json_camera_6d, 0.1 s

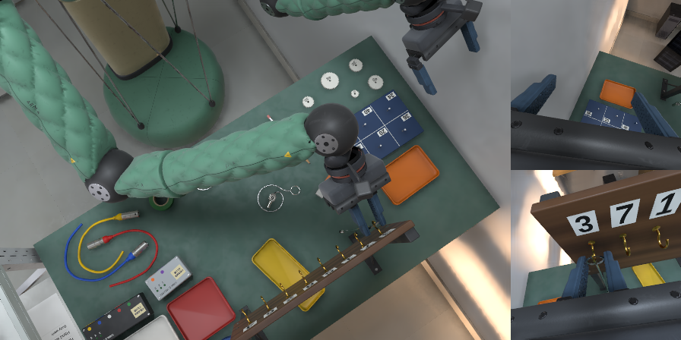R 214 99 806, 44 78 44, -84 53 -11, 24. L 386 -202 862, 57 60 56, -71 70 -2, 110. Camera 1142, 1 -18 -98
{"right": {"position": [0.214, 0.099, 0.806], "rotation": [0.316, 0.324, -0.892, -0.842, 0.528, -0.106], "gripper": 0.024}, "left": {"position": [0.386, -0.202, 0.862], "rotation": [0.406, 0.387, -0.828, -0.711, 0.703, -0.020], "gripper": 0.110}}

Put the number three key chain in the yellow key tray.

{"right": {"position": [0.215, 0.096, 0.796], "rotation": [0.316, 0.324, -0.892, -0.842, 0.529, -0.106], "gripper": 0.018}, "left": {"position": [0.386, -0.203, 0.862], "rotation": [0.405, 0.388, -0.828, -0.712, 0.702, -0.019], "gripper": 0.110}}
